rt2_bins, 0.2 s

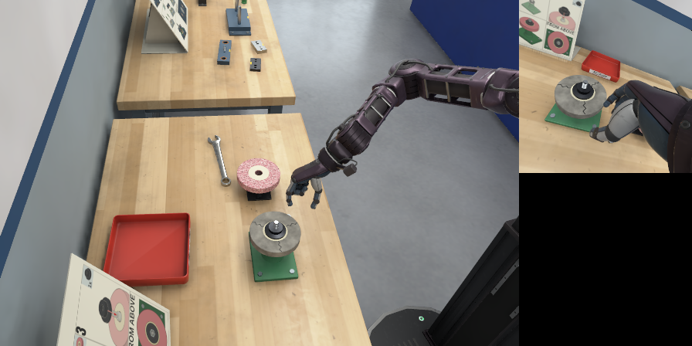R 495 -287 143, 15 31 -94, 90 -43 0, 28, tips 13 11 105, 13 67 105, 6 37 62, -8 34 55, -18 33 50. Base. Camera 864 322 940, -27 -65 -71, -94 33 5

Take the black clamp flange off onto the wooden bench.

0 144 137 137 141 123 107 164 128 128 128 128 128 128 128 128 128 128 128 128 128 128 128 128 128 128
